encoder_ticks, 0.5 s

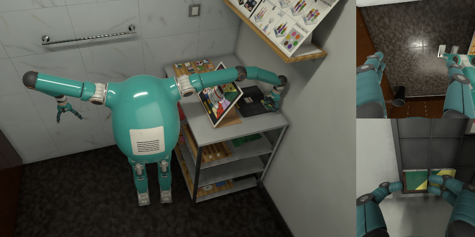R joints 38 101 -127 34 17 69 78, 75 -845 881, 6 2 -100, 98 17 6, 47, tips 0 -33 130, 12 31 131, -12 30 131. L joints 40 117 -78 121 -88 36 -73, 223 520 811, 0 0 -100, 0 -100 0, 126, tips 0 75 145, 12 -74 147, -12 -74 147. Torso joints 469. Base. Camera -1109 -18 2109, 68 -11 -72, -15 -99 1
2476,3196,601,2434,2241,2835,2932,47,0,-33,130,12,31,131,-12,30,131,2501,3379,1160,3421,1049,2462,1213,126,0,75,145,12,-74,147,-12,-74,147,469,0,0,2048

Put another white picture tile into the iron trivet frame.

2585,3254,627,2491,2092,2823,2918,47,0,-33,129,12,31,130,-12,31,131,2501,3379,1160,3421,1049,2462,1213,126,0,75,145,12,-74,147,-12,-74,147,469,0,0,2048
